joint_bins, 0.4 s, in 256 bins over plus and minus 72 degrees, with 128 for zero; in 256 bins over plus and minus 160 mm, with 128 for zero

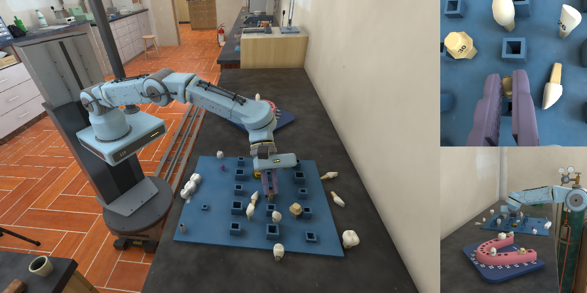R joints -7 69 4 36 -73 66 -118, 865 -3 51, 51 -56 -65, -75 -66 -1, 11. Torso joints 451. Camera 1017 -368 491, -51 61 -61, 79 61 -6

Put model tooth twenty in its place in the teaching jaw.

128 127 128 125 129 131 124 2 128
